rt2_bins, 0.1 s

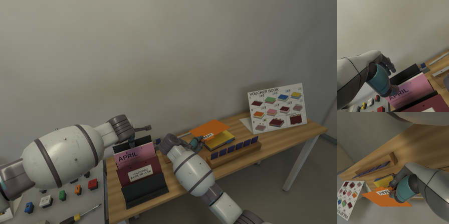R 746 -371 153, 35 -94 -2, -15 -4 -99, 0, tips 22 48 153, 34 64 154, 9 65 154. L 815 5 294, 21 -1 -98, -97 11 -21, 47, tips 21 -24 154, 34 -91 154, 9 -91 155. Base. Camera 187 51 822, 77 -32 -55, -45 -89 -10

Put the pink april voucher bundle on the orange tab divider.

0 134 113 119 131 132 127 255 128 128 128 128 128 128 128 128 128 128 128 128 128 128 128 155 128 128 128 128 128 128 128 128 128 128 128 128
